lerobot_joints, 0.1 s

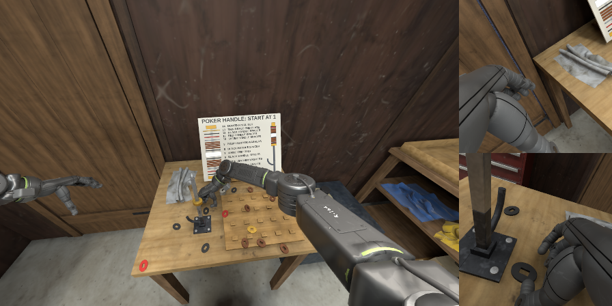R joints 66 12 -91 46 126 -62 -54, 526 8 17, -42 12 -90, 23 97 3, 23, tips 14 15 90, 14 64 91, 5 37 62, -8 34 56, -18 33 50. L joints 114 78 -125 94 118 -43 -7, 521 370 202, -9 -33 -94, -97 26 0, 81, tips 13 10 103, 18 -89 104, 3 -90 105, -11 -90 102, -24 -88 86. Torso joints 720. Base. Camera 138 -16 622, 76 -16 -62, -21 -98 0
{"right_j1.pos": 66.2, "right_j2.pos": 12.3, "right_j3.pos": -90.7, "right_j4.pos": 45.5, "right_j5.pos": 126.3, "right_j6.pos": -62.1, "right_j7.pos": -53.7, "right_grip.pos": 29, "right_thumb_x.pos": 13.8, "right_thumb_y.pos": 14.6, "right_thumb_z.pos": 90.2, "right_index_x.pos": 13.6, "right_index_y.pos": 63.7, "right_index_z.pos": 90.9, "right_middle_x.pos": 5.4, "right_middle_y.pos": 36.8, "right_middle_z.pos": 62.5, "right_ring_x.pos": -8.2, "right_ring_y.pos": 34.1, "right_ring_z.pos": 55.8, "right_little_x.pos": -17.5, "right_little_y.pos": 32.9, "right_little_z.pos": 49.9, "left_j1.pos": 114.0, "left_j2.pos": 77.6, "left_j3.pos": -124.6, "left_j4.pos": 93.7, "left_j5.pos": 118.5, "left_j6.pos": -42.6, "left_j7.pos": -6.6, "left_grip.pos": 100, "left_thumb_x.pos": 12.6, "left_thumb_y.pos": 10.3, "left_thumb_z.pos": 103.3, "left_index_x.pos": 17.7, "left_index_y.pos": -89.1, "left_index_z.pos": 104.2, "left_middle_x.pos": 3.4, "left_middle_y.pos": -89.5, "left_middle_z.pos": 105.2, "left_ring_x.pos": -10.5, "left_ring_y.pos": -90.1, "left_ring_z.pos": 102.1, "left_little_x.pos": -23.7, "left_little_y.pos": -87.9, "left_little_z.pos": 85.7, "t1.pos": 719.7, "forward.pos": 0.0, "left.pos": 0.0, "turn_left.pos": 0.0}

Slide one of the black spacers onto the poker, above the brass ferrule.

{"right_j1.pos": 65.7, "right_j2.pos": 12.1, "right_j3.pos": -90.7, "right_j4.pos": 45.2, "right_j5.pos": 126.2, "right_j6.pos": -61.8, "right_j7.pos": -54.1, "right_grip.pos": 29, "right_thumb_x.pos": 13.8, "right_thumb_y.pos": 14.5, "right_thumb_z.pos": 90.2, "right_index_x.pos": 13.4, "right_index_y.pos": 63.3, "right_index_z.pos": 91.2, "right_middle_x.pos": 5.4, "right_middle_y.pos": 36.8, "right_middle_z.pos": 63.0, "right_ring_x.pos": -8.3, "right_ring_y.pos": 34.2, "right_ring_z.pos": 56.0, "right_little_x.pos": -17.3, "right_little_y.pos": 32.9, "right_little_z.pos": 49.9, "left_j1.pos": 114.0, "left_j2.pos": 77.6, "left_j3.pos": -124.6, "left_j4.pos": 93.7, "left_j5.pos": 118.5, "left_j6.pos": -42.6, "left_j7.pos": -6.6, "left_grip.pos": 100, "left_thumb_x.pos": 12.6, "left_thumb_y.pos": 10.3, "left_thumb_z.pos": 103.3, "left_index_x.pos": 17.7, "left_index_y.pos": -89.0, "left_index_z.pos": 104.3, "left_middle_x.pos": 3.4, "left_middle_y.pos": -89.5, "left_middle_z.pos": 105.2, "left_ring_x.pos": -10.6, "left_ring_y.pos": -90.1, "left_ring_z.pos": 102.1, "left_little_x.pos": -23.7, "left_little_y.pos": -87.9, "left_little_z.pos": 85.7, "t1.pos": 719.7, "forward.pos": 0.0, "left.pos": 0.2, "turn_left.pos": 0.0}
